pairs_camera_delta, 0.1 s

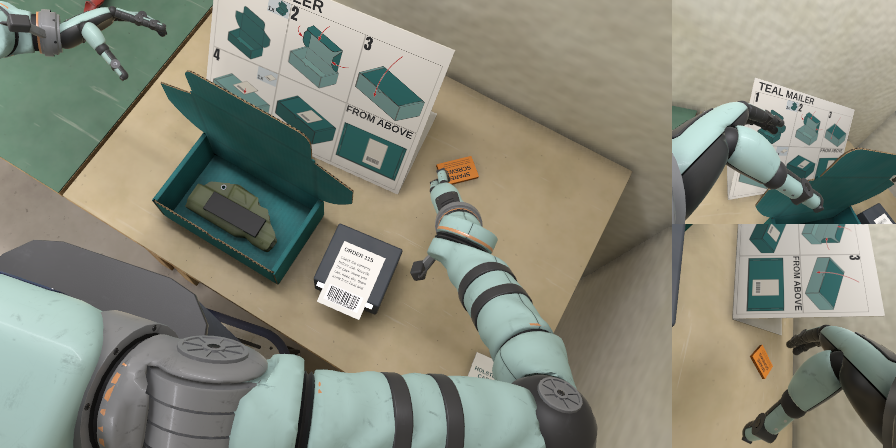R 191 -21 977, 37 19 91, -30 -91 31, 81, tips 13 -15 100, 18 94 101, 3 95 103. L -295 -263 904, 83 54 16, -45 81 -37, 81, tips 13 10 103, 18 -89 104, 3 -89 105. Camera 1050, 1 -32 -95

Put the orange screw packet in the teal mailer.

R: position x=+11 y=-46 z=+35 rotation rx=+3.9 ry=+6.1 rz=-2.1 thumb thumb_x=+0 thumb_y=-1 thumb_z=+0 middle middle_x=+0 middle_y=+0 middle_z=+0 | L: position x=+0 y=+0 z=+0 rotation rx=+0.0 ry=+0.1 rz=+0.0
